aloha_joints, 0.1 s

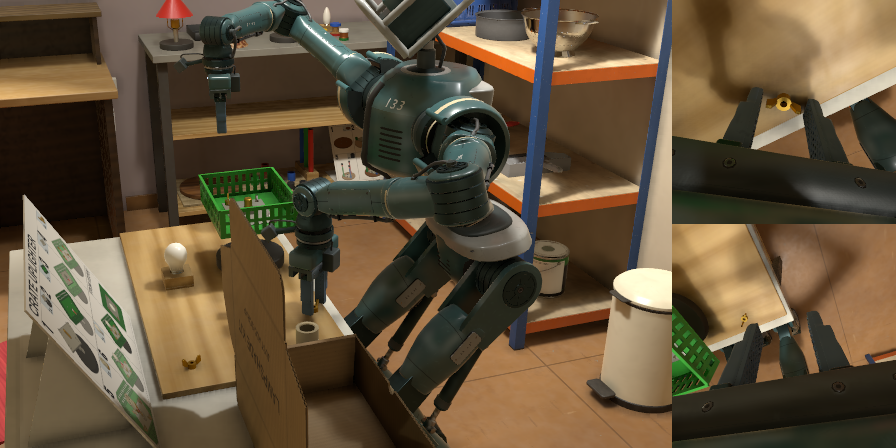R joints 140 54 -123 109 -62 90 58, 403 -265 973, 0 0 -100, -19 -98 0, 44. L joints 103 63 -116 127 -94 74 19, 353 244 770, 1 -1 -100, -71 -71 0, 40. Torso joints 255. Base. Camera 783 1568 1522, -31 -87 -39, -94 34 0
[1.800, 1.097, -2.025, 2.224, -1.642, 1.299, 0.326, 0.37, 2.435, 0.949, -2.152, 1.911, -1.083, 1.573, 1.012, 0.40, 0.255, 0.000, 0.000, 0.000]

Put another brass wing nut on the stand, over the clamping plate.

[1.800, 1.097, -2.025, 2.225, -1.642, 1.299, 0.327, 0.20, 2.435, 0.949, -2.152, 1.911, -1.083, 1.573, 1.012, 0.40, 0.255, 0.000, 0.000, 0.000]
